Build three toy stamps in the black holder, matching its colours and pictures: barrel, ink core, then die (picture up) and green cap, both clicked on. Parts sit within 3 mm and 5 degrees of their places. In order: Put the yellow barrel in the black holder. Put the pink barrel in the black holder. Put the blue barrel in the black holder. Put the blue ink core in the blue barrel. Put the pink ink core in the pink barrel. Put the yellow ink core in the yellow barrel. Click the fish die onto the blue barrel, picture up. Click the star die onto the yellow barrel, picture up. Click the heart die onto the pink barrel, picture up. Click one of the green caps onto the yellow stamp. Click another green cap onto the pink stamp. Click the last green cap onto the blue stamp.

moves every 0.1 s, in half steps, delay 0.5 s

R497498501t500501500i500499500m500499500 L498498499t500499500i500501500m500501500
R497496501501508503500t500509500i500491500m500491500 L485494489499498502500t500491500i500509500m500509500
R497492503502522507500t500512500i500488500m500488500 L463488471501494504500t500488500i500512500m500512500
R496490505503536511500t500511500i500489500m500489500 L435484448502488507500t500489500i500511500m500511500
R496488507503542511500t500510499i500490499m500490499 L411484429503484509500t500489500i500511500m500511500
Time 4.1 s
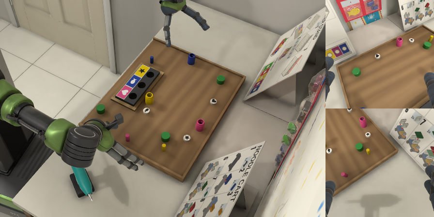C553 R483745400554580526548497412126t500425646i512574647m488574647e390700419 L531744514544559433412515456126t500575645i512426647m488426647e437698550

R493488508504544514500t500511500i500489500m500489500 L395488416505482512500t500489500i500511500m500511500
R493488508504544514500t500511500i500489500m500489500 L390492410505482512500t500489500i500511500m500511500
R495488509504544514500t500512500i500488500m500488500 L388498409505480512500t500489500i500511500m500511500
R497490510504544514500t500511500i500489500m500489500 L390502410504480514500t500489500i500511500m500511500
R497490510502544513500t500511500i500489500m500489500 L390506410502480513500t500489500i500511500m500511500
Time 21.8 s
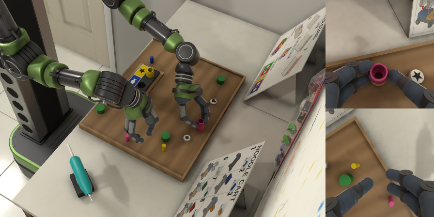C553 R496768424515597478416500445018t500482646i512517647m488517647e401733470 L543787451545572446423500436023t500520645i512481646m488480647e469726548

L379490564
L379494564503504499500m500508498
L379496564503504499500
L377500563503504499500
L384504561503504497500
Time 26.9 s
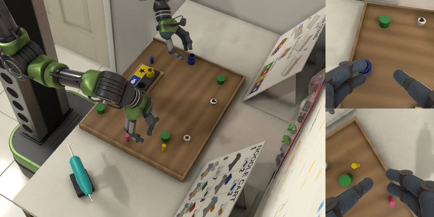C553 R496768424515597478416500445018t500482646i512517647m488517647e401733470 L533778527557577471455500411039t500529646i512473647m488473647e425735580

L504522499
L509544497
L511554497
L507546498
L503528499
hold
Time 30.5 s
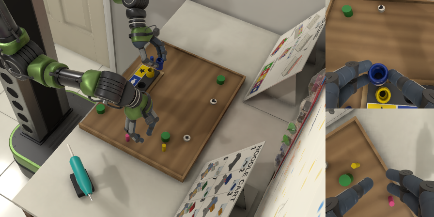C553 R496768424514597478416500445018t500482646i512517647m488517647e401733470 L503772504554579471447504415022t500519645i512481647m488479647e419733594

hold
hold
hold
hold
L497510503496502492500
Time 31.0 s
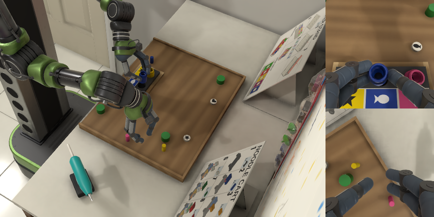C553 R496768424514597478416500445018t500482646i512517647m488517647e401733470 L492779496551580469443505418022t500519645i512481647m488479647e422732597

L497522503494502486500
L495528503494500486500
L497524501
L497522501
L497520501
L497514501
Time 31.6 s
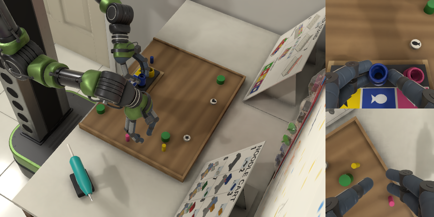C553 R496768424515597478416500445018t500482646i512517647m488517647e401733470 L491781495552579468442505419022t500519645i512481647m488479647e422732597

hold
hold
hold
L500500500t500494499i500506498m500507498
L500502500t500498499i500502499m500502499
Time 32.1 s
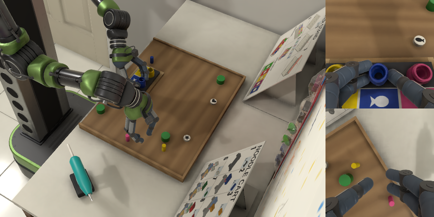C553 R496768424515597478416500445018t500482646i512517647m488517647e401733470 L491786496556575466443507418022t500519645i512481647m488479647e421732600

L500500500t500501500i500499500m500499500
L497494501t500502500i500498500m500498500
L497468501t500503500i500496500m500496500
L499442504499500502500t500504500i500495500m500495500
L506436521505494512500t500507500i500493500m500494500
L513450544511486525500i500495500m500497500
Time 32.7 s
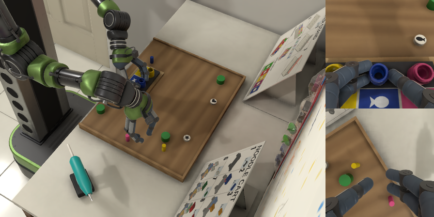C553 R496768424515597478416500445018t500482646i512517647m488517647e401733470 L491787495556575466443506418023t500520646i512480647m488479647e421732600

L520470561516482535500
L524484569519480538500
L524494571519478538500
L525498571519478538500
L524504571519478540500
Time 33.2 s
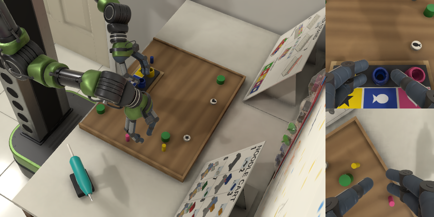C553 R496768424515597478416500445018t500482646i512517647m488517647e401733470 L491779497554578468443505418035t500526646i512474647m488473647e421732600

L526508569519478538500
L524516569519478538500
L523522566519480538500
L519526559518482535500
L516530549515484530500
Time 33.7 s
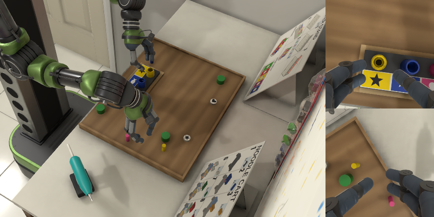C553 R496768424515597478416500445018t500482646i512517647m488517647e401733470 L496777512534593486455502411039t500529646i512472647m488472647e419733593

L509522530510488520500
hold
hold
hold
hold
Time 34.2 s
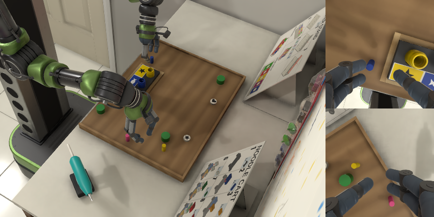C553 R496768424515597478416500445018t500482646i512517647m488517647e401733470 L500781526508600501468504405039t500529646i512472647m488472647e425735583

L499512502500500500500t500495500i500506500m500505500
L499526502
L497532501t500495500m500505500
L497526501t500495500i500506500m500505500
L497516501t500495500i500505500m500505500
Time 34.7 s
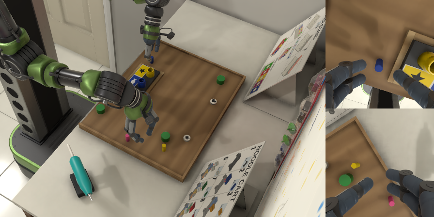C553 R496768424515597478416500445018t500482646i512517647m488517647e401733470 L501783528502600505471505404039t500529646i512472647m488472647e428735581

Lt500498499i500502499m500502499
Lt500494498i500505498m500505498
Lt500498500i500502500m500501500
Lt500496499i500504499m500503499
Lt500495498i500505499m500504499
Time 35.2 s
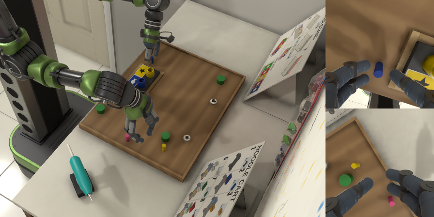C553 R496768424514597478416500445018t500482646i512517647m488517647e401733470 L501788529501600505471505404026t500522646i512479647m488479647e428735581

Lt500497501i500504501m500503501
Li500503501m500502501
Lt500499502i500503501m500502501
Lt500496500i500505500m500504500
Lt500495500i500505500m500504500
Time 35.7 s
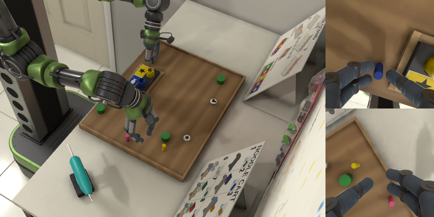C553 R496768424515597478416500445018t500482646i512517647m488517647e401733470 L501789529501600505471505404015t500516644i512485646m488483645e428735581

Lt500495500i500505500m500504500
Lt500501500i500500499m500504500
Li500500499m500505500
Lt500497499i500503499m500501500
Lt500492498i500505499m500501499
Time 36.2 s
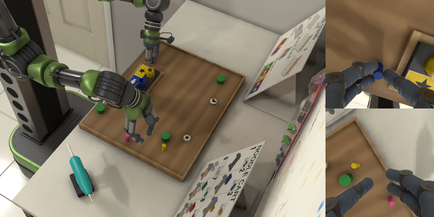C553 R496768424515597478416500445018t500482646i512517647m488517647e401733470 L501789529501600505471505404007t500513645i512489647m488487646e428735581

L498490499t500493498m500501499
L498472499t500495498m500503498
L495454488i500505498
L490438467503498499500
L484436440
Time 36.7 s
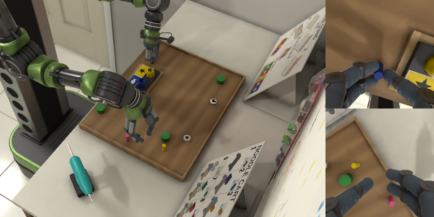C553 R496768424515597478416500445018t500482646i512517647m488517647e401733470 L501789529501600505471505404005t500512646i512490647m488490647e428735581

L477440415504498499500
L473454401
L470466392503498499500
L470480398503498499500
L473490407
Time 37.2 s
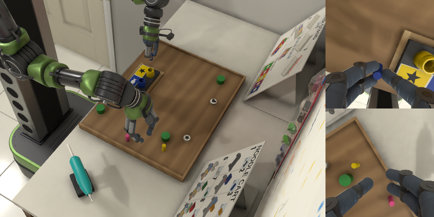C553 R496768424515597478416500445018t500482646i512517647m488517647e401733470 L500781526502600506472506404003t500511645i512491647m488490646e429735581

L476500423502500501500i500506498
L482508439t500496499m500502499
L488510460500500500500
L494506479i500505498
hold
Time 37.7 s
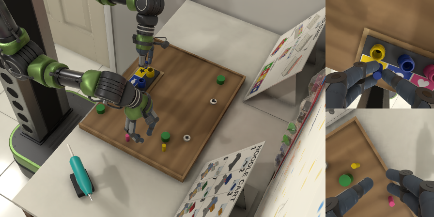C553 R496768424514597478416500445018t500482646i512517647m488517647e401733470 L495773505503600509473509404003t500511645i512491647m488490646e437736577

L498500499
hold
hold
L497506503494500500500
L496516505488500498500
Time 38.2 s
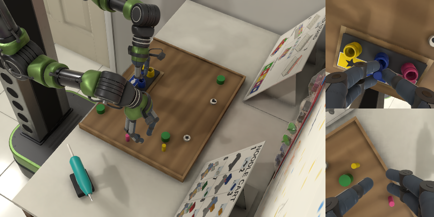C553 R496768424515597478416500445018t500482646i512517647m488517647e401733470 L492775494503599510473510404003t500511646i512491647m488490646e441736571

L496530505488500498500t500495498i500506498
L497538503
L497532501496500499500
hold
Li500506497
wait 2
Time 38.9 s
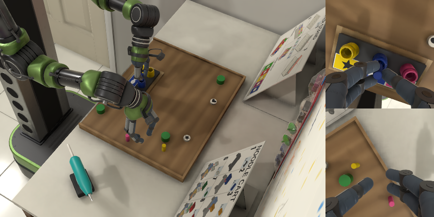C553 R496768424515597478416500445018t500482646i512517647m488517647e401733470 L492777495503600505473505404003t500511646i512491647m488490646e440736574

hold
R482496515504498506500 L499500502t500497499i500503499m500501500
R464498533510498509500 L499502502t500501500i500500501m500500501
R446518550516496516500 L499500502t500502500i500498500m500498500
R439542558519496521500 L499496502t500503500i500497500m500497500
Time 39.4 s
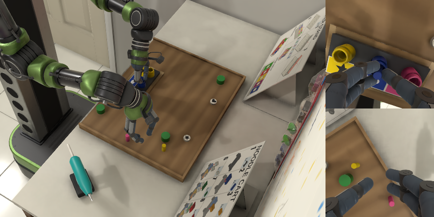C553 R496768424515597478416500445018t500482646i512517647m488517647e401733470 L492781495503600503473504404003t500511646i512492646m488490646e439736575

R445562554520496521500 L499486502t500503500i500495500m500495500
R457568543519496521500 L503470503t500506500i500491500m500492500
R470564528516496516500 L529454514499494496500m500494500
R480554517513498513500 L559446525498488493500i500495500m500497500
R489534509 L590448540497484489500
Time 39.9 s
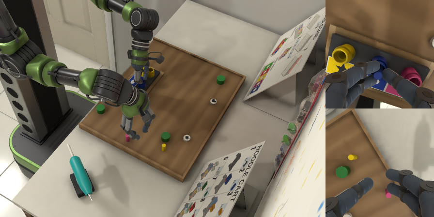C553 R491768428511598483417499444018t500482646i512517647m488517647e399734471 L492781495503600503473504404005t500512646i512491647m488490646e439736575

L606456549497482489500
L618466553496482486500
L621472554496480486500
L621478554496480486500
L621482554499480485500
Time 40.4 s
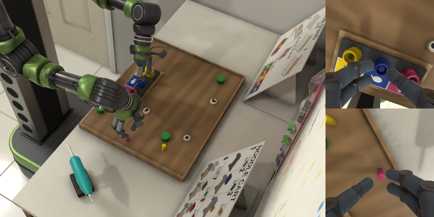C553 R482782437497600496419495441018t500482646i512517647m488517647e396734473 L498774497506600503477504403019t500519646i512483647m488482646e440736573

L621488556499480485500
L619494555499482485500
L610498550498482487500
L597502544497484489500
L577506535497488491500
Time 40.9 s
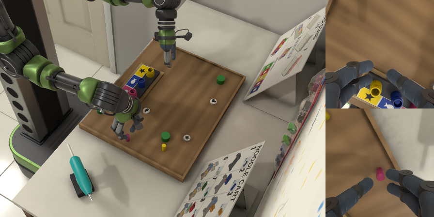C553 R482783437496600497419495442018t500482646i512517647m488517647e396734473 L520768506513599501490502401019t500519646i512482647m488482646e446735571

L558508527499490491500
L534508517
hold
hold
hold
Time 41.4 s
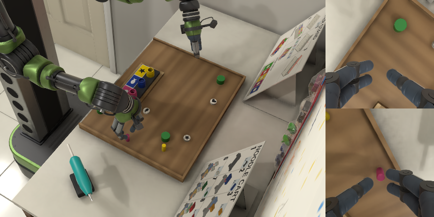C553 R482783437496600497419495442018t500482646i512517647m488517647e396734473 L545767517522598502503501400019t500519646i512482647m488482646e455734568

hold
R497514501499498502500
R497526501
R497532503
R497526501
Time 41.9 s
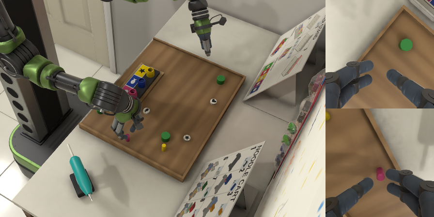C553 R482783437496600497419495442018t500482646i512517647m488517647e396734473 L553768521526597502507500400019t500519646i512482647m488482646e459733568

R497516501
hold
hold
hold
Rt500505500i500496500m500496500
Ri500495500m500495500
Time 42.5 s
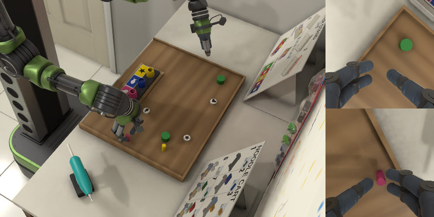C553 R482788437495600497420494441018t500482646i512517647m488517647e396734473 L553768521526597502507500400019t500519646i512482647m488482646e459733568

Rt500505500i500495500m500495500
Rt500505500i500495500m500495500
Rt500505500i500495500m500495500
Rt500505500i500495500m500495500
Rt500500499i500499500m500494500
Rt500502499i500498499m500497499
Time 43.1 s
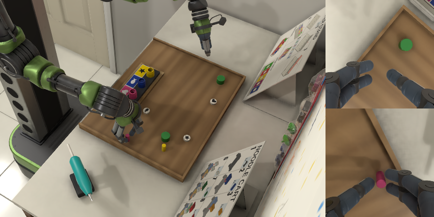C553 R482789437495600497420494441013t500485646i512515647m488515647e396734473 L553768521526597502507500400019t500519646i512482647m488482646e459733568

Rt500506498i500495498
Rt500508497m500498498
R499496502t500506498
R499482502
R500464506
